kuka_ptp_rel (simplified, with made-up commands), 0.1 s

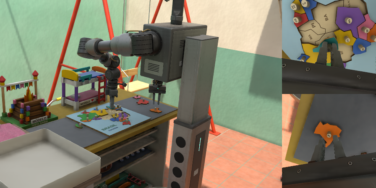R joints 76 27 -125 132 -65 -37 -119, 285 -217 71, 0 1 -100, 77 64 0, 21. L joints 80 5 -115 94 -64 -11 55, 438 51 72, -1 0 -100, -83 56 0, 10. Torso joints 814. Base. Camera -889 1477 798, 58 -75 -31, -78 -63 7

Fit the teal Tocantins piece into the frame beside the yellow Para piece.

R: PTP_REL {A1 -0.50, A2 0.10, A3 0.02, A4 -0.66, A5 0.39, A6 -0.22, A7 -0.81}
L: PTP_REL {A1 -0.22, A2 -0.45, A3 -1.21, A4 -0.83, A5 1.26, A6 0.09, A7 -0.31}
L: GRIP(0.0)
SET_torso({t1 -1.0})
